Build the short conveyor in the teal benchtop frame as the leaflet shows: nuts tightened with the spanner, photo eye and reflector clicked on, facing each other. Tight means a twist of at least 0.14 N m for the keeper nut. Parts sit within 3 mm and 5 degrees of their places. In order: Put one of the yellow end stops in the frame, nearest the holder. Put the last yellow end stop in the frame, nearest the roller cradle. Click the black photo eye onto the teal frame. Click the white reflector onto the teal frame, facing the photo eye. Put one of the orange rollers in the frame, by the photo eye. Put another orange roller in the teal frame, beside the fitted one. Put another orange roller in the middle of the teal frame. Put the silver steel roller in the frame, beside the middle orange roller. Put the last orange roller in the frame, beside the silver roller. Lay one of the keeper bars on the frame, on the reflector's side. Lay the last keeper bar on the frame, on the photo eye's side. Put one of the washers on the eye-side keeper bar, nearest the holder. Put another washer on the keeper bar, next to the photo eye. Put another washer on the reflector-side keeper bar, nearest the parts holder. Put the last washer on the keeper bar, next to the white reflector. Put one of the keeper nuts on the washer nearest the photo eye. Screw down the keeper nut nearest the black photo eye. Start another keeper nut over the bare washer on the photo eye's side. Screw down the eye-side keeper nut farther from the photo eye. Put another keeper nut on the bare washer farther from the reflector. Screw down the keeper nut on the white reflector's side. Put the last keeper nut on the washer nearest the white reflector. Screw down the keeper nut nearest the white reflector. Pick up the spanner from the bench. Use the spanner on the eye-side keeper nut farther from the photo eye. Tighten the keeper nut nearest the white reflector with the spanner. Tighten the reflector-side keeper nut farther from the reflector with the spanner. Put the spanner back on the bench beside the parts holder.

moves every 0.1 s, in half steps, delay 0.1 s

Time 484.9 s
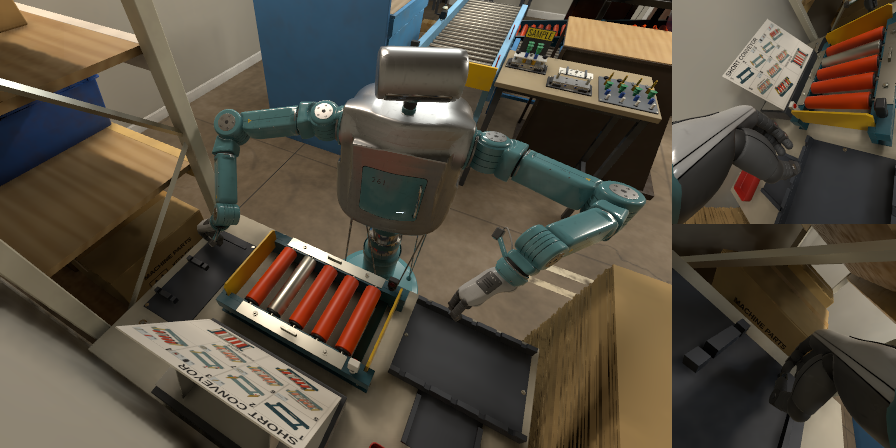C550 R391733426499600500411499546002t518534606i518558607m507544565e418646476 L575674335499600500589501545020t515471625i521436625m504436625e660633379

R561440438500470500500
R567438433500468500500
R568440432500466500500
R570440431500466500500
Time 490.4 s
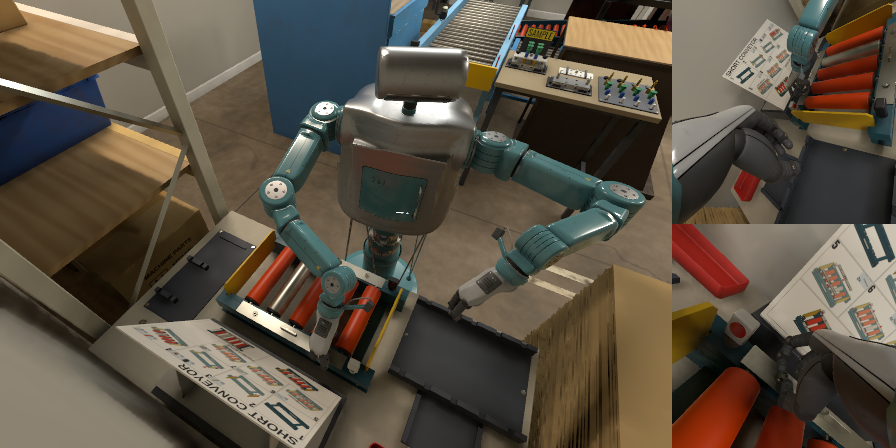C550 R494718324499600499453498412000t509538606i526554607m507545570e462654404 L575674335499600500589501545020t515471625i521436625m504436625e660633379

Rt505502499i497498499m500500501
Rt505502498i496498498
Rt506503498i496498498
Rt506503498i496498498
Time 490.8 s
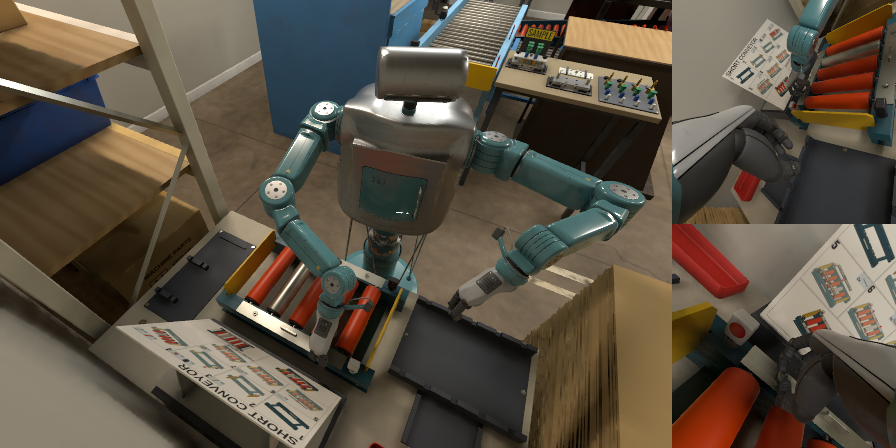C550 R494718324499600499453498412000t512536606i524556607m507545571e462654404 L575674335499600500589501545020t515471625i521436625m504436625e660633379

Rt506503498i497497498
Rt505504498
Rt505504498i499496498
Rt502499500i499501500
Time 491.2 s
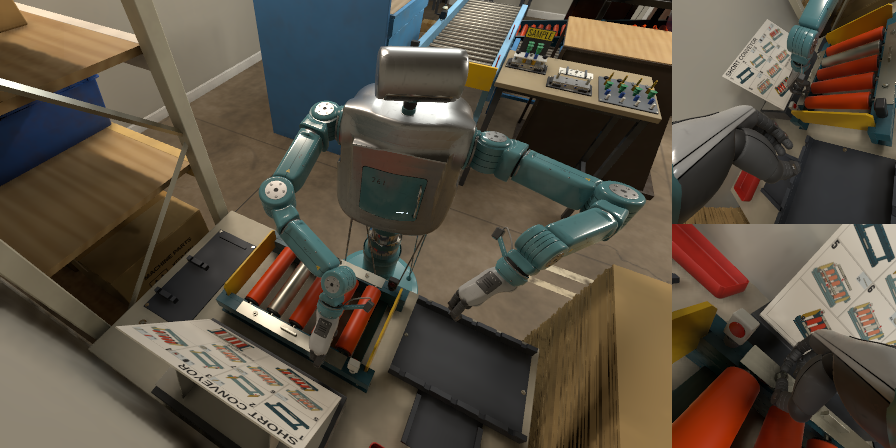C550 R493718324499600499453498412002t517535606i520558607m507545571e462654404 L575674335499600500589501545020t515471625i521436625m504436625e660633379

Rt502498499i499504500
Rt501497499i499505500
Rt498498499i502503499
Rt493500500i507500500
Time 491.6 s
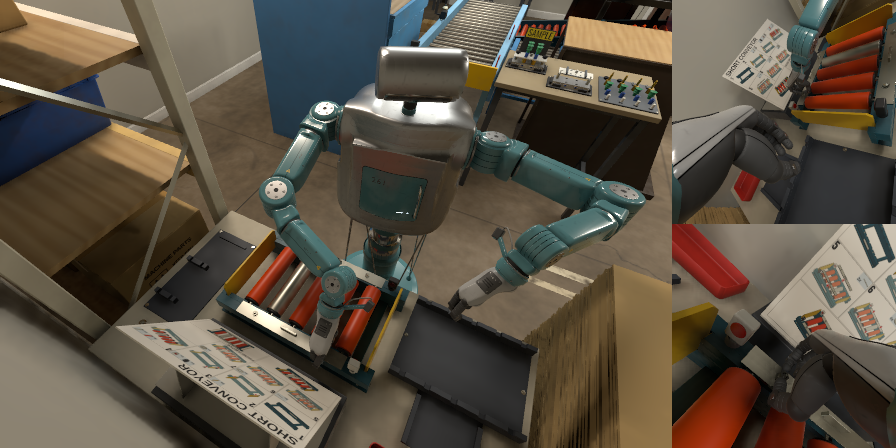C550 R494718324499600499453498412006t519532605i518562607m507545571e462654404 L575674335499600500589501545020t515471625i521436625m504436625e660633379

Rt489502500i509497500
Rt490503500i508496500
Rt495503500i503496500
Rt501505500i499494499
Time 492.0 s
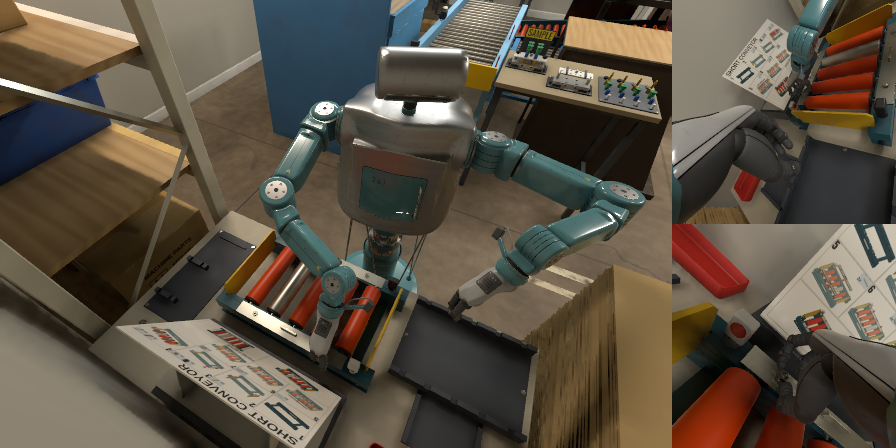C550 R494718324499600499453498412003t507534605i528559607m507545571e462654404 L575674335499600500589501545020t515471625i521436625m504436625e660633379

Rt505507499i496493498
Rt505505499
Ri497497499
Rt505503499
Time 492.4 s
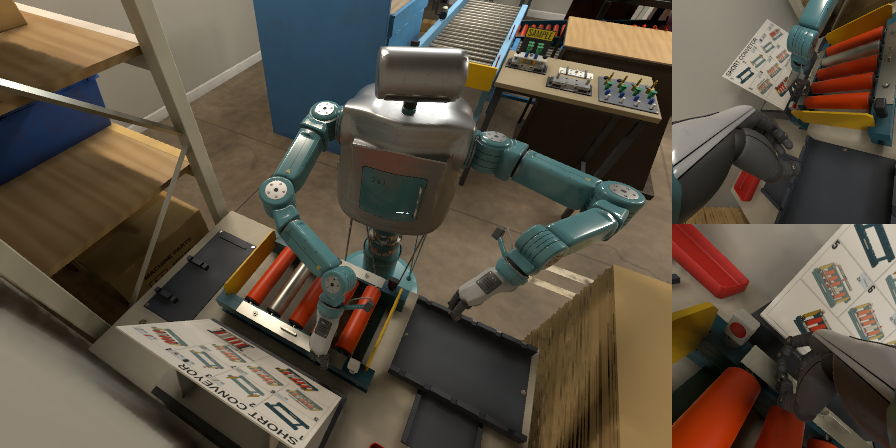C550 R494718324499600499453498412000t509537606i526555607m507545571e462654404 L575674335499600500589501545020t515471625i521436625m504436625e660633379

Ri497497498
Rt505503498i496498498
Rt506503498i496498498
Rt507503498i496497498
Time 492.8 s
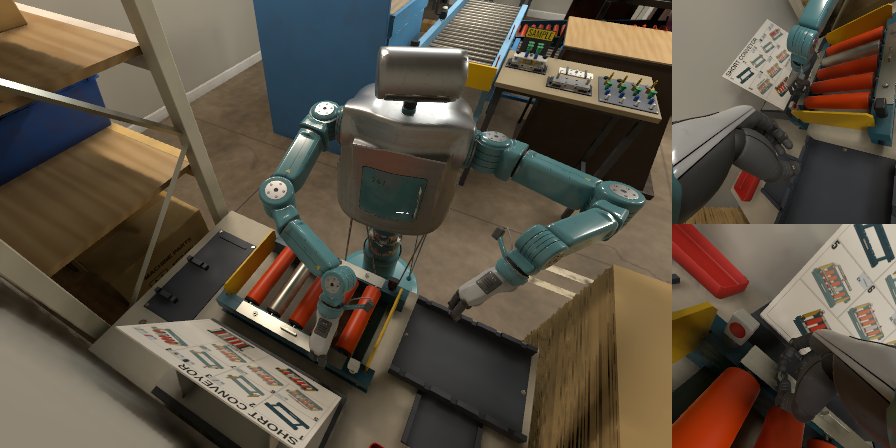C550 R494718324499600499453498412000t512536606i523557607m507545571e462654404 L575674335499600500589501545020t515471625i521436625m504436625e660633379

Ri497497498
Rt505504497
Rt502499499i498501500
Rt502499499i499503500
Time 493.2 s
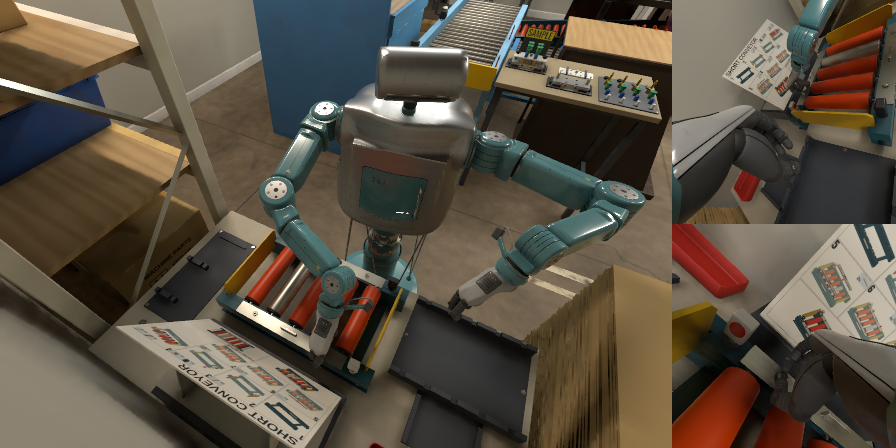C550 R493718324499600499453498412002t517534606i519558607m507545571e462654404 L575674335499600500589501545020t515471625i521436625m504436625e660633379

Rt501497500i499505500
Rt499498500i501504500
Rt495499500i505501500
Rt491501500i509498500
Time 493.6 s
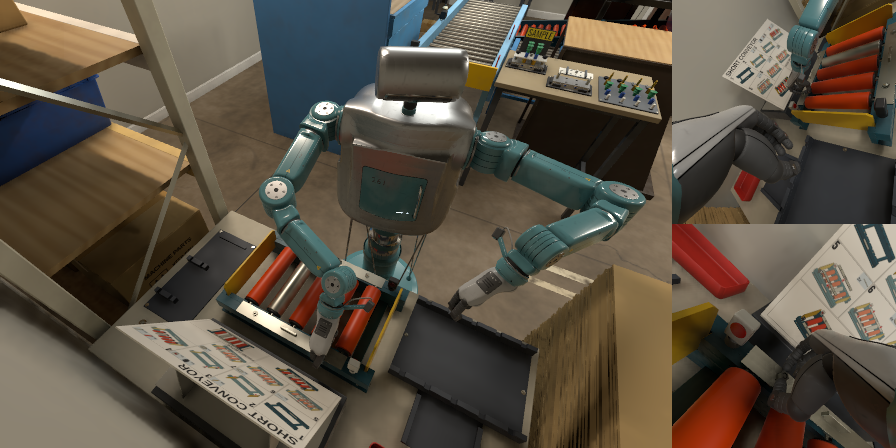C550 R494718324499600499453498412007t517532606i519563608m507545571e462654404 L575674335499600500589501545020t515471625i521436625m504436625e660633379

Rt490502500i509496500
Rt493503500i505496500
Rt498505500i500495499
Rt503506499i497493498
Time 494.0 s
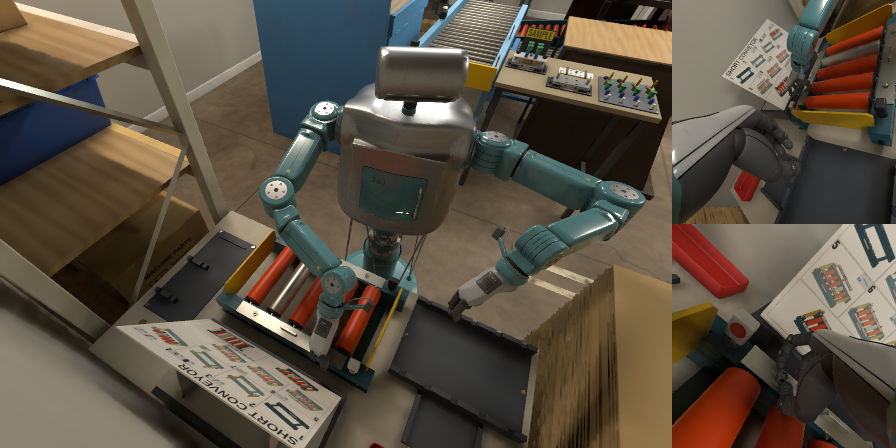C550 R494718324499600499453498412003t507534606i528559608m507545571e462654404 L575674335499600500589501545020t515471625i521436625m504436625e660633379

Rt505507499i496493498
Rt505504499
Ri497497498
Rt505503498
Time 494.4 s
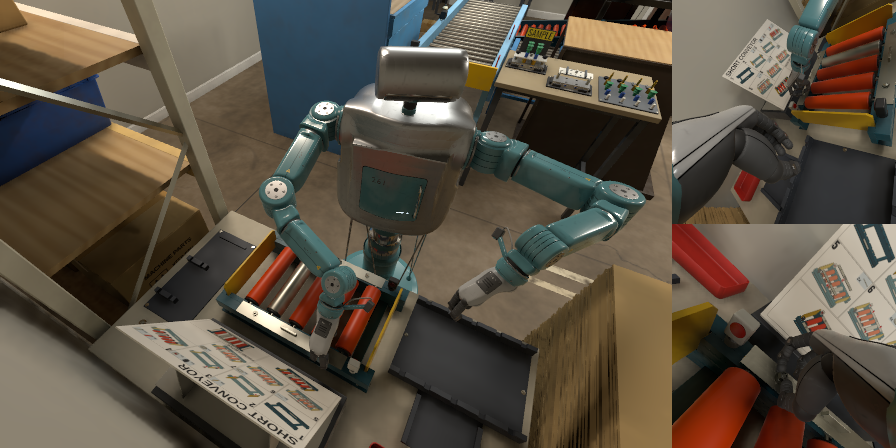C550 R494718324499600499453498412000t509537606i526555607m507545571e462654404 L575674335499600500589501545020t515471625i521436625m504436625e660633379

R500502500t505503498i496498498
Rt506503498
Rt506503498i496497498
Rt506503498i497497498
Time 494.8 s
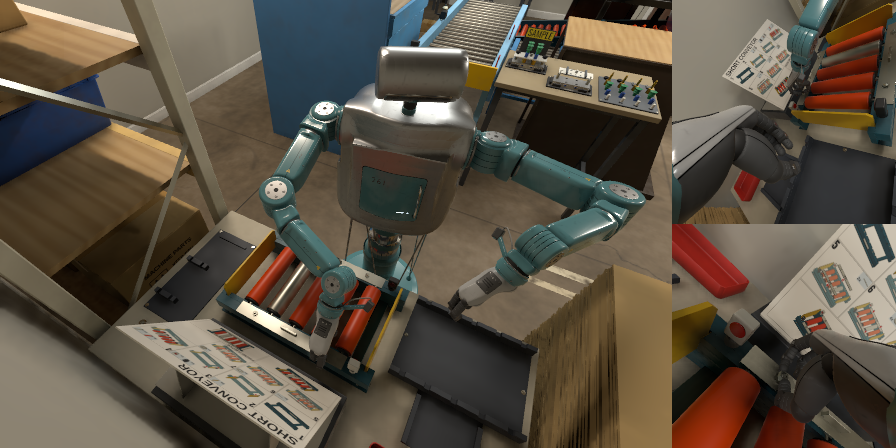C550 R494718324499600499453498412000t513535606i522557607m507545571e462654404 L575674335499600500589501545020t515471625i521436625m504436625e660633379

Rt506504497
hold
Rt502499499i499502500
Rt501498500i498505500
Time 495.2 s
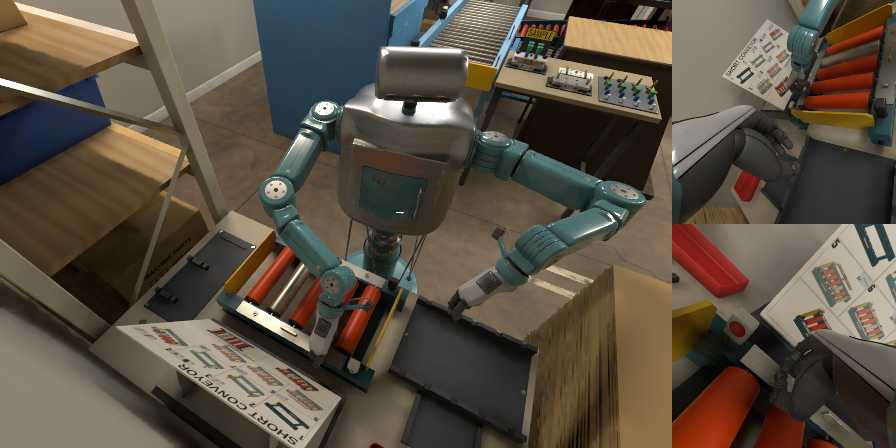C550 R493718324499600499453498412002t518534606i519558607m507545571e462654404 L575674335499600500589501545020t515471625i521436625m504436625e660633379

Rt500497500i499505500
Rt497498500i503503500
Rt492500500i507499500
Rt490502500i510496500
